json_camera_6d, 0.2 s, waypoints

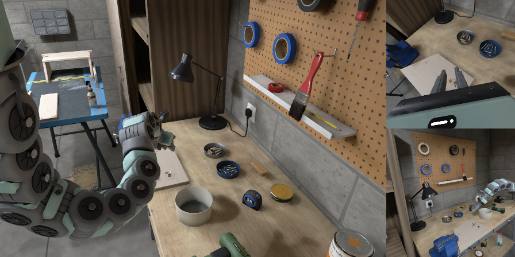R -100 77 1183, 24 37 90, 93 18 -32, 25. Base. Camera 826, 0 -87 -50
{"arm": {"position": [-0.100, 0.077, 1.183], "rotation": [0.278, -0.914, 0.297, 0.930, 0.179, -0.321], "gripper": 0.025}, "base": [0.000, 0.000, 0.000]}

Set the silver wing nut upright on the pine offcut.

{"done": true}
